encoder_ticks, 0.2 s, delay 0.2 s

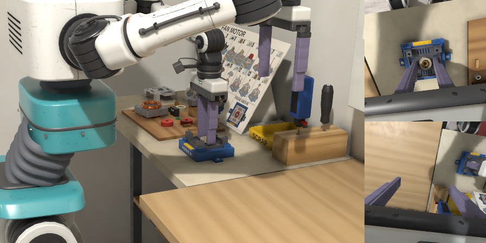R joints 119 41 -102 90 -69 98 -132, 480 -225 257, 0 0 -100, 0 100 0, 128. L joints 90 14 -99 96 -91 81 -98, 420 9 47, 0 0 -100, 0 100 0, 41. Torso joints 330. Base. Camera -267 -1302 575, 40 86 -31, 91 -42 2
3398,2520,892,3071,1266,3161,543,128,3075,2210,921,3135,1015,2972,928,41,330,0,0,2048

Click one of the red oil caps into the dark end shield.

3398,2520,892,3071,1266,3160,543,128,3095,2214,939,3142,1036,2993,927,41,330,0,0,2048
